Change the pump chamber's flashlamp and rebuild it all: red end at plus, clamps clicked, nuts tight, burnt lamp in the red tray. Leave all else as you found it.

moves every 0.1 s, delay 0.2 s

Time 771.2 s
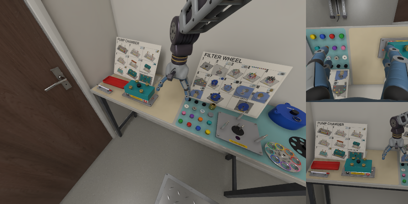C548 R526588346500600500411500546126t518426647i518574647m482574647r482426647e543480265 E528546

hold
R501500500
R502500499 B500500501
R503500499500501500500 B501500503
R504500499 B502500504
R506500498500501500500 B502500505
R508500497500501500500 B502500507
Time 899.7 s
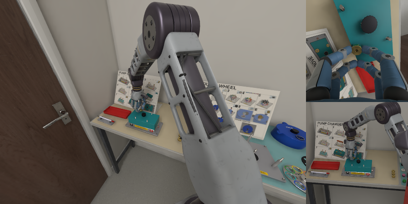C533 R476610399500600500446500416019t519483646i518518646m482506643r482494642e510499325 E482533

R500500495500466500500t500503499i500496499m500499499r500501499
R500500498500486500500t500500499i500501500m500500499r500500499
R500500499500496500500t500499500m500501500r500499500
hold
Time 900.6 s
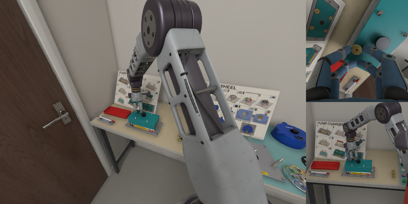C533 R475610396500600500520500402024t519480647i518520647m482508643r482492643e510497323 E482533

R501500508500551500500t500501500m500507502r500493502
R502500509500558501500m500504501r500496501
R504500508500559501500
R506500506500559500500
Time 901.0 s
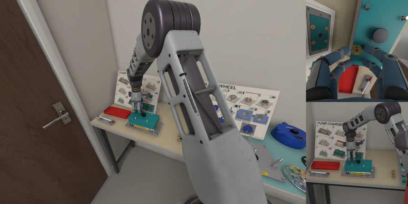C533 R475610398500600500477500403031t518476647i518523647m482520646r482480646e510498324 E482533

R507500505500559500500r500499500
R508500504500559500500m500501500
R509500502500558500500
R509500499500558500500
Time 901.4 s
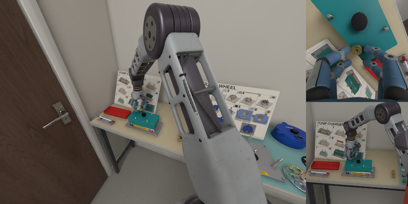C533 R477610401500600500410500456031t518477647i518523647m482522646r482478646e511499326 E482533

R508500498500559501500t500503500i500497500m500498500r500502500
R507500496500559501500t500505500i500495500m500496500r500504500
R507500494500559500500t500505500i500495500
R506500493500559500500t500505500i500495500m500496500r500504500
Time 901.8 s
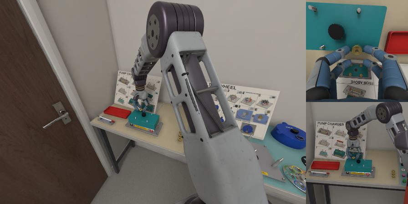C533 R481610401500600500405500531030t518477647i518523647m482523646r482477646e513498326 E482533

R504500494500549500500t500502499i500497499m500498500r500502500
R502500497500526500500t500509496i500487495m500489496r500510496
R499500501500498500500t500515493i500478490m500481492r500518492
R498500504500468500500t500517493i500475489m500480491r500520491
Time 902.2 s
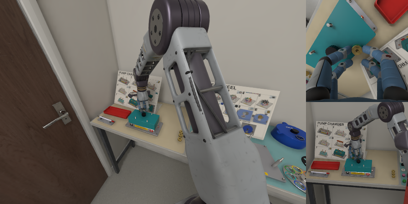C533 R484610398500600500462500593022t518481647i518520647m482518646r482482646e514497324 E482533

R496499507500449500500t500518493i500475489m500486494r500515494
R494499507500442500500r500511496
R493499505500441500500
R492499504500442500500t500517493i500476490m500490496r500509496
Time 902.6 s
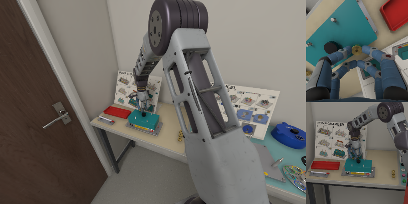C533 R483610399500600500437500578019t518483646i518518646m482506641r482494641e514498325 E482533

R491500502500442500500t500516494i500478491m500492497r500508497
R491500500500441500500t500514494i500480492m500494497r500506497
R491499498500441500500t500513495i500481493m500496498r500504498
R492499496500442500500t500512496i500483494m500497499r500503499
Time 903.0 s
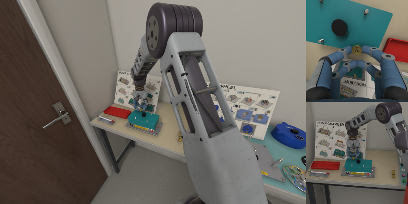C533 R480610401500600500400500502019t519483646i518518646m482506642r482494642e512499326 E482533

R493500494500442500500t500511496i500484494m500498499r500502499
R494500493500441500500i500485494r500501499
R496500492500441500500t500510496i500486495m500499499r500500499
R498500491500442500500i500487496m500500499
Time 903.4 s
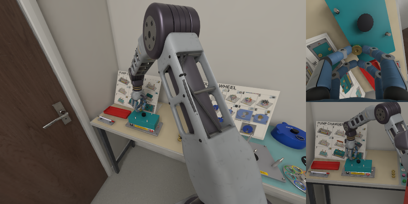C533 R476610399500600500435500424020t519482647i518518646m482507643r482494643e510499325 E482533

R499499492500451500500i500486495m500499499
R500498496500473500500t500512496i500483494m500496499r500504499
R500498499t500514495i500481493m500494498r500506498
R500498500500499500500i500480492
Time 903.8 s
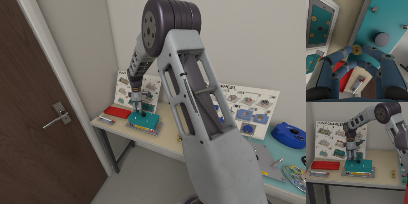C533 R475610396500600500512500401020t519482647i518518647m482507642r482493642e510498323 E482533

R500497500t499513495i500482493m500496498r500504498
Rt499511496i501484494m500498499r500502499
Rt500510496i501486495m500499500r500501500
Ri501487495m500501500r500500501
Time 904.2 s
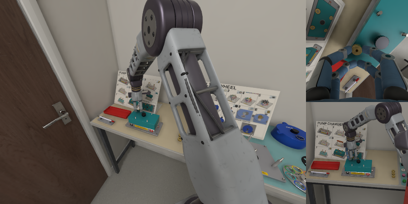C533 R475609396500600500520500402020t519483647i518518647m482506642r482494642e510497323 E482533

Rt500509496
R500497500t500509497i501488496r500499500
R502488499500502500500r500500499
R508483498500506500500t500511496i501485494m500497499r500502498
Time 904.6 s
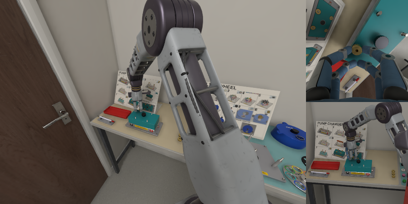C533 R475609396500600500519500402020t519482647i518518647m482507643r482493643e510497323 E482533

R517487496500514500500t500512496i501484494m500496499r500504498
R528494493500523500500i501483494
R542498490500533500500m500497499
R552499487500541500500t500511496i501485494m500498499r500502499
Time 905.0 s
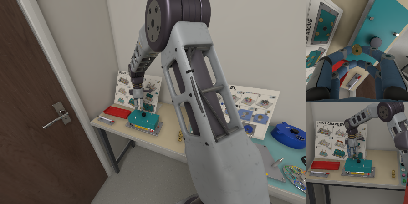C533 R479604395500600500509500400020t518482647i518518646m482507642r482493642e513494320 E482533

R558500486500546499500t500510496i501486495m500500499r500501500
R561500485500549499500t500509497i501487496m500501501r500500501
R563500485500551500500i501488496r500499501
R563499484500551500500i501488496
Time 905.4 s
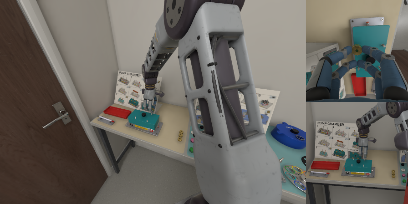C533 R500603390500600500452500412020t518483647i518518647m482507642r482493642e524488314 E482533

R562500484499550500500t500508497i501489496m500501500r500499500
R560502485499549500500t500506498i501490497m500503501r500497501
R556507487500545499500i501492497m500504501r500496501
R548514489500539499500i501491497m500503501r500498501
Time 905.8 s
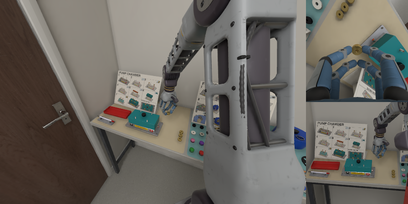C533 R527603383499600500405499470020t518482647i518518647m482508643r482492643e536483308 E482533

R537526491500530500500t500508497i501489496m500499499r500501499
R525535494500520500500t500509496i501487495m500496498r500504498
R513540497500511499500t500510496i501486495m500495498r500505498
R505539499t500511496i501484494m500495498r500505498
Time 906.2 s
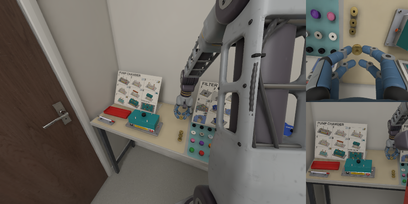C533 R548610378499600500404499528021t518482647i518519647m482511644r482489644e544483308 E482533

R501533500500501500500t500513495i501481493m500494498r500506498
R500525499i501482493m500495498r500505498
R500517500t500512496i501483494m500497499r500503499
R500510500t500507497i500489496m500498499r500502499
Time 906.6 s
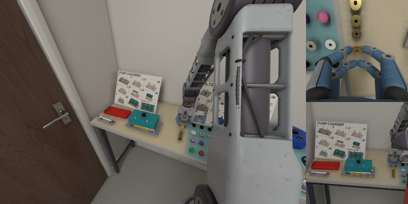C533 R552626377500600500407500538020t518483646i518518647m482507642r482493642e546489318 E482533

R500505500t500501500i500498500m500499500r500501500
Rt500499500i500501500m500501500r500499500
hold
Rt500499500i500501500m500501500r500499500
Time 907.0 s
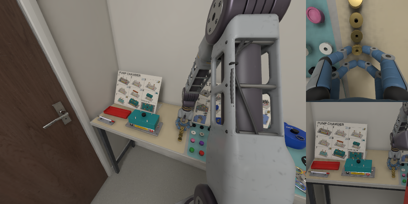C533 R552631377500600500407500538020t518482647i518518647m482507643r482493642e547491322 E482533

Rm500501500r500499500
Rt500496500i500504500m500504500r500496500
Rt500495500i500505500m500511502r500489502
Rm500512503r500488503
Ri500501500m500511503r500489503
Rm500507502r500493502
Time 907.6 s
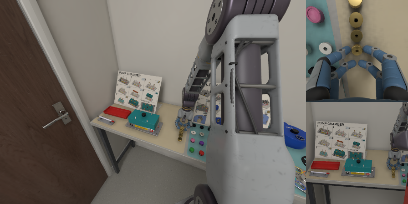C533 R552631377500600500407500537030t518478647i518523647m482512643r482488643e547491322 E482533

hold
hold
hold
R500489500t500498499i500502499m500503500r500497500
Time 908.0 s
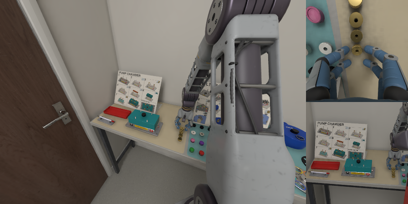C533 R552631377500600500407500537033t518476647i518524647m482523646r482478646e547491322 E482533

R500477500t500495499i500505499m500507500r500493500
R499466500t500492500i500509500m500510500r500490500
R497460501500499500500t500490500i500511500m500511500r500489500
R491457501500494500500t500489500i500512500m500511500r500488500
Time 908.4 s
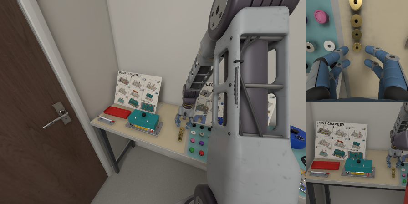C533 R552625377500600500407500538039t518472646i518527646m482527646r482473646e546489319 E482533

R483460501499488500500t500489500i500512500m500512500r500488500
R473469503499481499500t500489500i500512500m500512500r500488500
R463479504500475500500t500489500i500512500m500512500r500488500
R452489505500468500500t500489500i500511500m500512500r500489500
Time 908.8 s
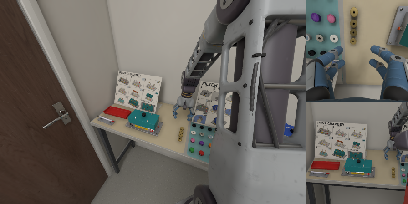C533 R547607378500600500403500525066t518459646i518541647m482541647r482459646e544482307 E482533

R446496506500463500500t500489500i500511500m500512500r500489500
R442500506499460500500t500489500i500511500m500512500r500489500
R441500506500460500500t500490500i500511500m500511500r500489500
R441500506500460501500t500493500m500507500
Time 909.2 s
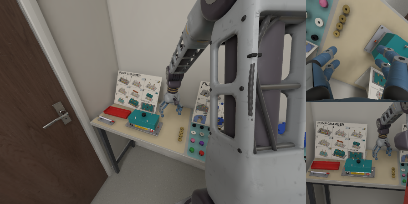C533 R525603380501600500403501475094t518445647i518555647m482555647r482445647e536481305 E482533

R443500506500461501500
R448500506500465501500
R455501505500469500500
R466503504500476500500
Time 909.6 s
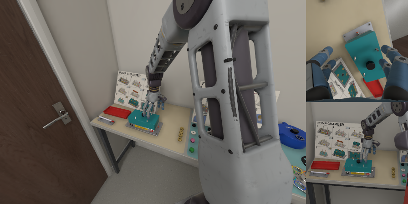C533 R500603382500600500434500425112t518436647i518564647m482564647r482436647e525484309 E482533

R476507503500484501500
R487516502500491501500
R494523501
R498525500500499500500
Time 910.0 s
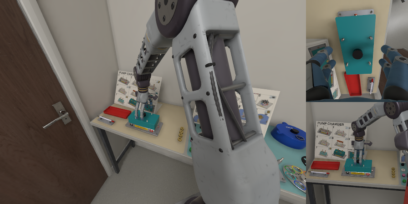C533 R486605384500600500461500408112t518436647i518564647m482564647r482436647e518488312 E482533

R500522500t500503500i500499500m500499500r500501500
R501517500t500506500i500495500m500496500r500505500
R501512500t500509500i500492500m500492500r500508500
R500506500t500509500i500490500m500490500r500510500
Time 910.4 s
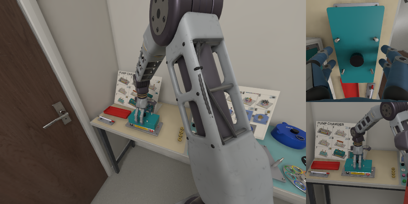C533 R486615384500600500463500407110t518437647i518563647m482563647r482437647e515491317 E482533

Rt500500501i500496501m500496501r500504501
R500500500t500507501i500486501m500486501r500514501
Rt500518501i500472500m500473500r500528500
R500501500t500524499i500464497m500464497r500537497
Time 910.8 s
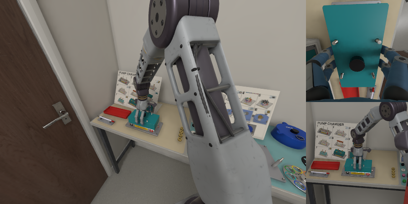C533 R486617384500600500463500407097t518443647i518556647m482556647r482444647e515492319 E482533

hold
Ri500465497
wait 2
R500493500
R500484500
R500472500
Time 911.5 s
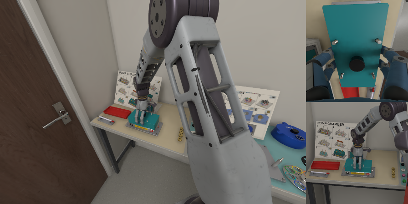C533 R486617384500600500463500407092t518446647i518554647m482554647r482446647e515492318 E482533

R500463500
R501462500
R504467500
R512477499
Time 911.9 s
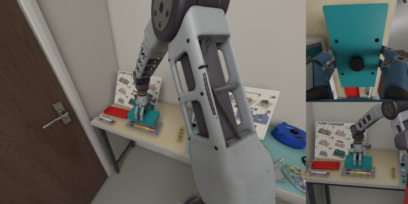C533 R486607384500600500462500407092t518446647i518554647m482554647r482446647e517489314 E482533

R521487499
R534494498
R545497497
R554498496
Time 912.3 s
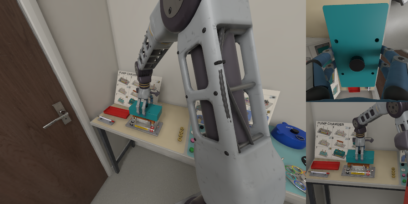C533 R491598384500600500463500407092t518446647i518554647m482554647r482446647e521485309 E482533

R558498497
R558498502
R554498509
R547498519
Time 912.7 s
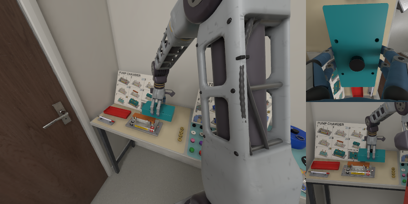C533 R513598382500600500463500407092t518446647i518554647m482554647r482446647e530482306 E482533

R541498529
R534499540
R529499547
R523504548
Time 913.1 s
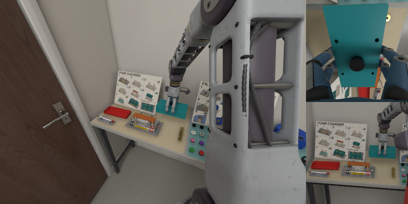C533 R532598388499600500463500407092t518446647i518554647m482554647r482446647e538484310 E482533

R519512543
R513524534
R509532524
R505537513
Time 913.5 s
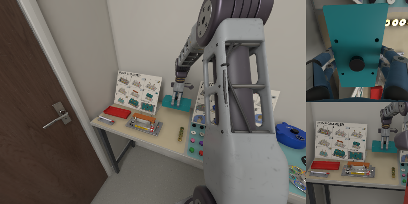C533 R544599408500600499463499407092t518446647i518554647m482554647r482446647e543494326 E482533

R502536505
R500531501
R500524500
R500516500
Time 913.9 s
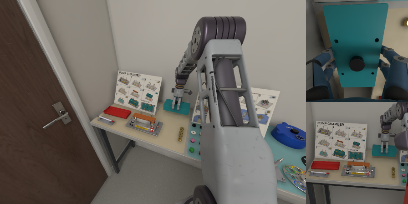C533 R548617417500600499463499407092t518446647i518554647m482554647r482446647e544504337 E482533

R500512499t500516500i500473499m500474499r500527499
R500505499t500505501i500491501m500491501r500509501
R500500500t500499500i500501500m500501500r500499500
hold
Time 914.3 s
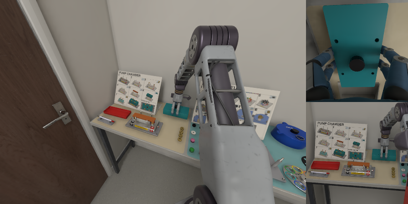C533 R548625417500600500463500407092t518446647i518554647m482554647r482446647e544507340 E482533

hold
Rt500499500i500500501m500500501r500499500
Rt500497500i500502500m500502500r500497500
Rt500492500i500507500m500507500r500492500
Rt500492499i500508499m500508499
Rt500495499i500505499m500505499
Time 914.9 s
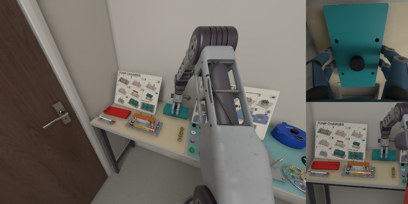C533 R548626417500600500463500407098t518443647i518557648m482557648r482443647e544507340 E482533

Rr500498499
hold
hold
hold
